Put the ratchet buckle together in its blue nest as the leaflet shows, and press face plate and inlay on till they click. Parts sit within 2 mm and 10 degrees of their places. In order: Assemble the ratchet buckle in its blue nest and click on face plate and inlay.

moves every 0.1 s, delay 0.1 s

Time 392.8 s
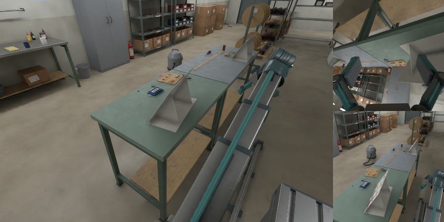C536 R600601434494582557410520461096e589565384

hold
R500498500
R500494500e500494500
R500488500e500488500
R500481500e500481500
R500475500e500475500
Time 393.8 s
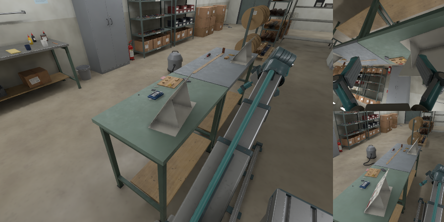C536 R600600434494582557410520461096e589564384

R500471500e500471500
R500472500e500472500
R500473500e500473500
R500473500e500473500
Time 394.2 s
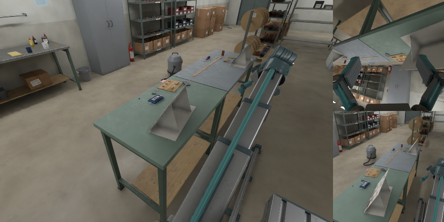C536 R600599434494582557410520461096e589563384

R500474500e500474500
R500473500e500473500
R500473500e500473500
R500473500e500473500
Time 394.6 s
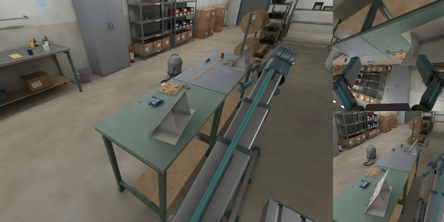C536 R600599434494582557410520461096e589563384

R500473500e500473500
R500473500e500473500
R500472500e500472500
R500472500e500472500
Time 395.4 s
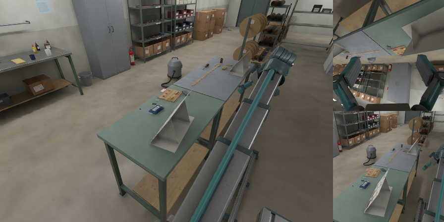C536 R600600434494582557410520461096e589564384

hold
hold
hold
hold
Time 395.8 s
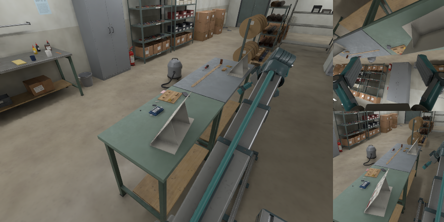C536 R600601434494582557410520461096e589565384

hold
B500499501
B500496502
B500491505
B500485507
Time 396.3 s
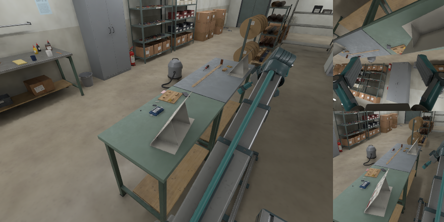C536 R600600434494582557410520461096e590565384

B500480510
B500476513
B499471515
B499466517
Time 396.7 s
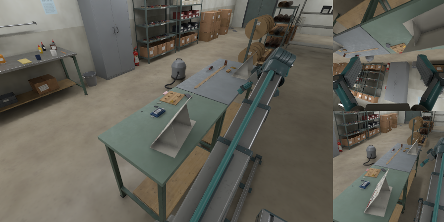C536 R600600434494582557410520461096e589565382

B499462519
B498458522
B496453524
B495449525
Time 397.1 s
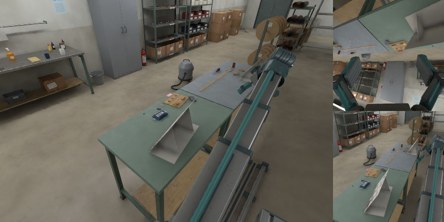C536 R600600434494582557410520461096e589565382

B495445527
B493442529
B491439530
B490436530
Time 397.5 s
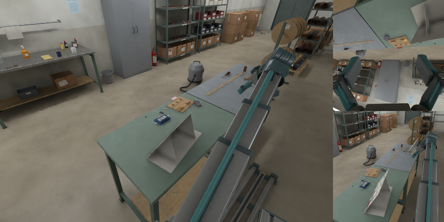C536 R600600434494582557410520461096e589565381

B488434531
B485432533
B483431533
B482430533
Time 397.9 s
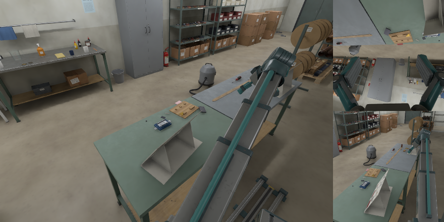C536 R600600434494582557410520461096e588565381

R500500501 B480430533
B478430533
B477431533
B475433532
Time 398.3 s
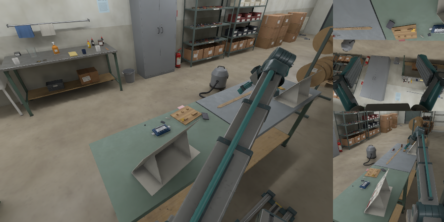C536 R600600434494582557410520461096e587565381

B474435531
B473437530
B472440530
B473443528
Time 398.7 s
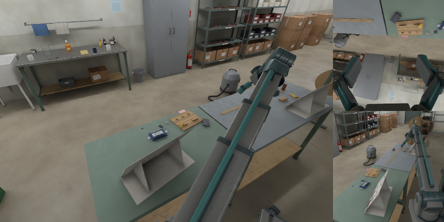C536 R600600434494582557410520461096e589565384

B474446526
B473450524
B474454523
B476459521
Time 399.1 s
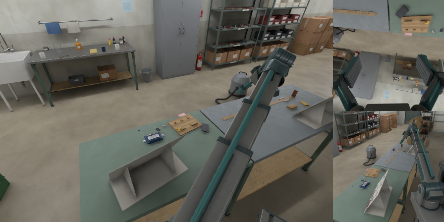C536 R600600434494582557410520461096e588565382

B478464519
B481468516
B483473514
B485478512
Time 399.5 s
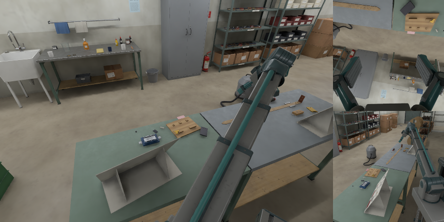C536 R600600434494582557410520461096e588565383

B488483509
B492488506
B495493504
B498497502
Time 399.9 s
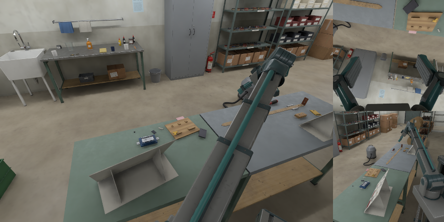C536 R600600434494582557410520461096e589565384

B498496502
B495492504
B490487507
B487482509
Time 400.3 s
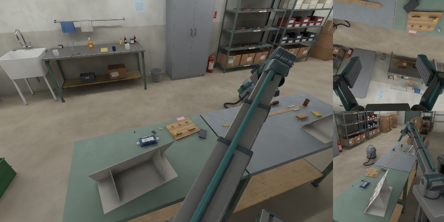C536 R600600434494582557410520461096e590565383

B484477512
B480473515
B477469517
B474465519
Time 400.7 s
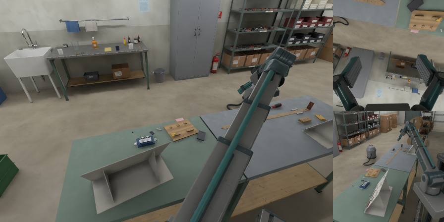C536 R600600434494582557410520461096e588565383

B470462521
B466459523
B463456525
B460453527
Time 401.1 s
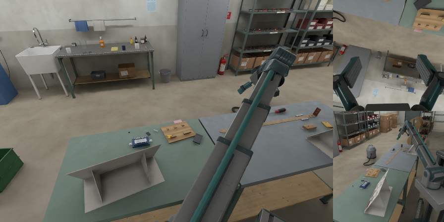C536 R600600434494582557410520461096e588565383

B457452528
B454451529
B452451531
B450450532
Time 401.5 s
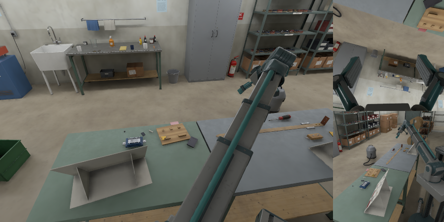C536 R600600434494582557410520461096e589565384

B448451533
B445452533
B444453533
B444454533
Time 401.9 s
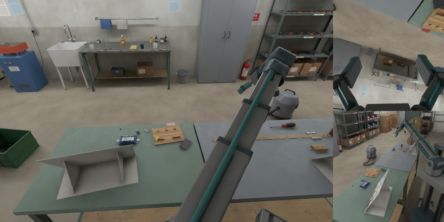C536 R600600434494582557410520461096e587565383

B443456533
B443458533
B444460532
B445464531
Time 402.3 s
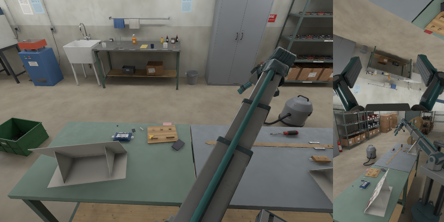C536 R600600434494582557410520461096e587565384

B446467530
B448469530
B450471528
B453474526
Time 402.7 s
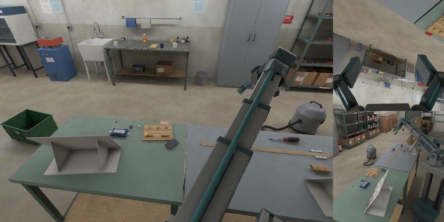C536 R600600434494582557410520461096e587564384

B456478525
B460481523
B463483521
B467485518
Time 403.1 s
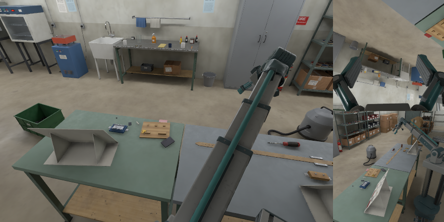C536 R600600434494582557410520461096e588565384

B471487516
B476490514
B480492512
B484494509
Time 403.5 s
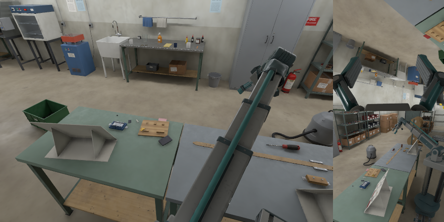C536 R600600434494582557410520461096e589565384

B489496506
B494498504
hold
hold
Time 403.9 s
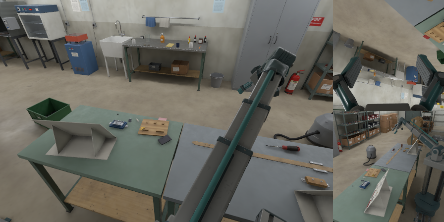C536 R600600434494582557410520461096e589565384

hold
hold
R489504506500497498460
R476508512500494496460
R457515522501489493460
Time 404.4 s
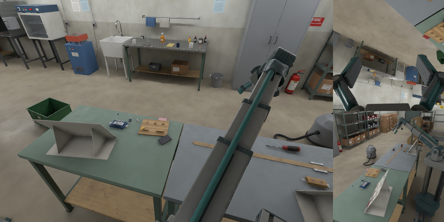C536 R599600434494582557410520461096e589565384

R442520529501485491500
R433523534502481488460
R429524537502479487460
R428525537502477486461
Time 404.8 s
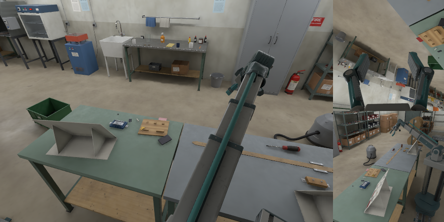C536 R583606442493582556419528448064e575570391

R427525537502476485500
R427525537502475485500
R427525537503474484500
R427525537503473484500
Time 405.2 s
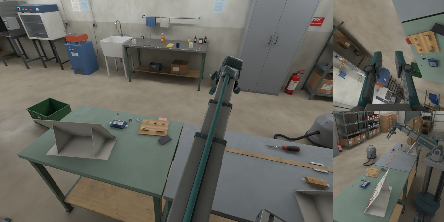C536 R560614454492582556441542431025e555577401

R428525537503472484500
R428525537503472484500
R427525537503471483500
R427525537504471483500
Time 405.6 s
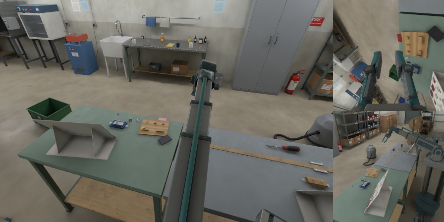C536 R536622467490582556474552419025e536584412

R427525537504471483500
R427525537504471483500
R428525538504470483500
R427525538504470483500
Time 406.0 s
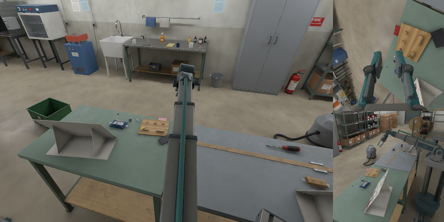C536 R512631479488582556511557418025e517591423

R428525538505470483500
R427525537505471483500
R427525537505471483500
R427525537505471483500
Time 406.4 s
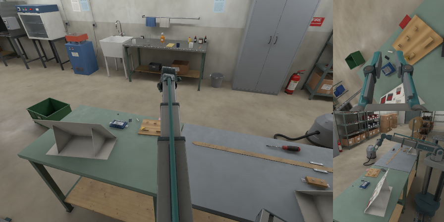C536 R489639491485582555548555431025e498597435

R427525537505471484500
R428526537505472484500
R428527537505472485500
R428528537505473485500
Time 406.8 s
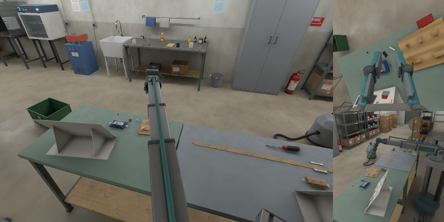C536 R465647503483582554577546455025e478604448

R429529536505473485500
R429530536506474486500
R430532536506475486500
R430534536505476487500
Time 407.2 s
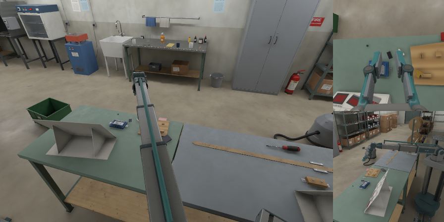C536 R442657515481582554593533483025e459612460

R431537535505477487500
R433539534505478488500
R435542533505479489500
R437547532505481490500
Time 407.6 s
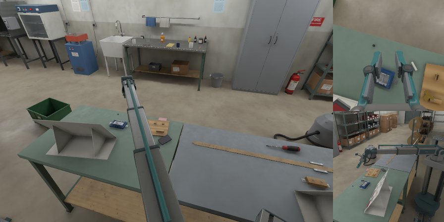C536 R419668527479582553598518510025e439623473

R441552531504482490500
R449557526504484491500
R459559521503486493500
R473554514503490495500
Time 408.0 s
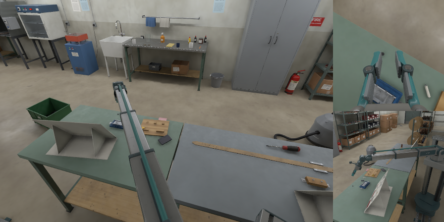C536 R400684537477582552595506531025e422637484

R484545507502493497500
R493532503501496498500
R498521501
R500511500500499499500
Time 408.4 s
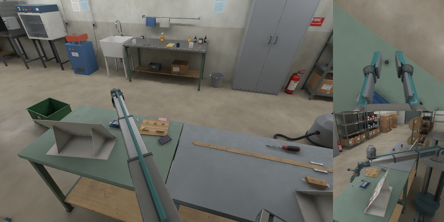C536 R392700540476582552592501540025e415652488

hold
hold
R500501500
hold
hold
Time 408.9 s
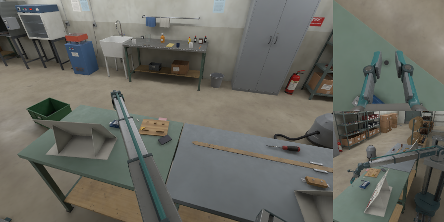C536 R392703540477582552591500541025e415654488

hold
R499504498
R499509497
R498517495
R498522495501500500500
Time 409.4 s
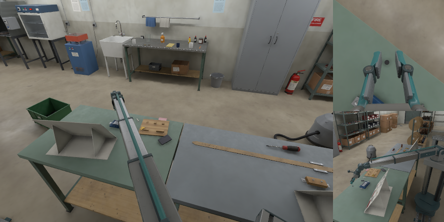C536 R392705540477582552591500541025e415655487

R498525496
R498523498
R499518499
R499513499
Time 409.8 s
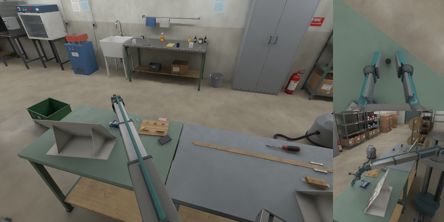C536 R391712539477582553591500541025e415662486

R500507500
hold
hold
R500500500500500500483
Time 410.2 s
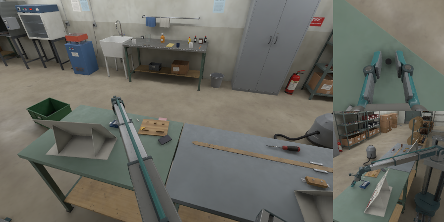C536 R391715539477582553591500541025e414665486

hold
hold
hold
hold
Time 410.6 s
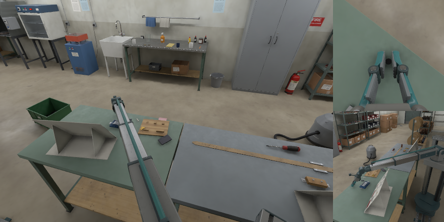C536 R391715539477582553591500541011e414665486

hold
hold
R500500500500500500497
hold
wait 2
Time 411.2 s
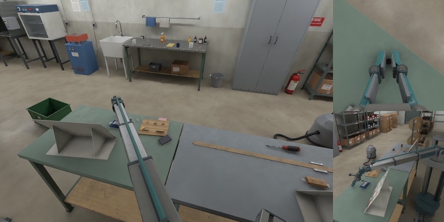C536 R391715538477582553591500541010e414665486

hold
R500491500
R501481497500501500500
R503471482500504501500
R506468464500507501500
R509476444499511501500
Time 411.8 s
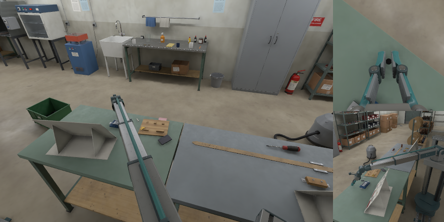C536 R392710537477582553592500540010e414661484

R512486433500513500500
R512497432500513500500
R511504439500511500500
R508509454500508500500
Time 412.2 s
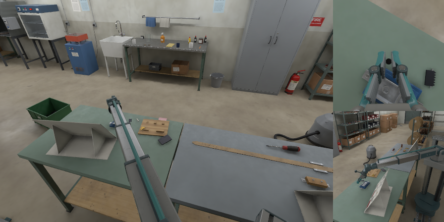C536 R395704518483582555596501528010e415655464

R505512469500505499500
R503512483
R501511492
hold
